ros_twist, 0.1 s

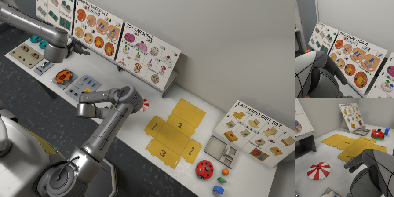R 507 -34 941, 51 15 -85, 28 -96 0, 104, tips 9 -10 133, 26 113 135, 7 112 135, -11 44 71. L 602 202 1262, 55 -27 -79, -44 -90 0, 15, tips 15 -29 134, 16 -73 135, 7 -47 80, -11 -43 71. Base. Camera 201 -449 2015, 41 24 -88, 57 -82 4

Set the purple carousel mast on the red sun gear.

right_twist: {linear: {x: 0.111, y: 0.038, z: 0.051}, angular: {x: -0.26, y: 0.28, z: 0.54}}
right_gripper: {position: 0.087}
right_thumb: {thumb_x: 0.006, thumb_y: 0.036, thumb_z: -0.003}
right_index: {index_x: 0.000, index_y: -0.035, index_z: -0.002}
right_middle: {middle_x: 0.000, middle_y: -0.034, middle_z: 0.000}
right_ring: {ring_x: 0.000, ring_y: 0.000, ring_z: 0.000}
left_twist: {linear: {x: 0.000, y: 0.000, z: 0.000}, angular: {x: 0.00, y: 0.00, z: 0.00}}
left_gripper: {position: 0.015}
left_thumb: {thumb_x: 0.000, thumb_y: 0.000, thumb_z: 0.000}
left_index: {index_x: 0.000, index_y: 0.000, index_z: 0.000}
left_middle: {middle_x: 0.000, middle_y: 0.000, middle_z: 0.000}
left_ring: {ring_x: 0.000, ring_y: 0.000, ring_z: 0.000}
cmd_vel: {linear: {x: 0.000, y: 0.000}, angular: {z: 0.00}}
